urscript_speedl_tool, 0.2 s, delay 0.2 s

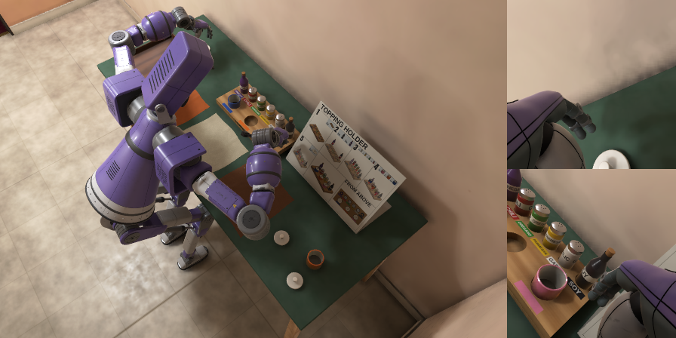R 69 1244 859, 1 100 0, 55 -1 84, 81, tips 15 -1 124, 24 94 125, 6 95 125, -10 40 66. L -266 1307 1551, 0 100 0, -58 0 -81, 75, tips 15 -1 125, 24 -91 125, 7 -92 125, -10 -40 66. Base. Camera 1367, -1 85 52, 100 1 0

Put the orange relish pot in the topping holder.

speedl(in_tool([-0.175, -0.093, -0.001, -0.01, 0.01, 0.42]), a=5) # right
rq_move(40) # right
set_thumb([0.000, 0.000, 0.000]) # right
set_index([0.000, 0.000, 0.000]) # right
set_middle([0.000, 0.000, 0.000]) # right
set_ring([0.000, 0.000, 0.000]) # right
speedl(in_tool([0.000, 0.000, 0.000, 0.00, 0.00, 0.00]), a=5) # left
rq_move(56) # left
set_thumb([0.000, 0.000, 0.000]) # left
set_index([0.000, 0.000, 0.000]) # left
set_middle([0.000, 0.000, 0.000]) # left
set_ring([0.000, 0.000, 0.000]) # left
set_base([0.000, 0.000, 0.00])
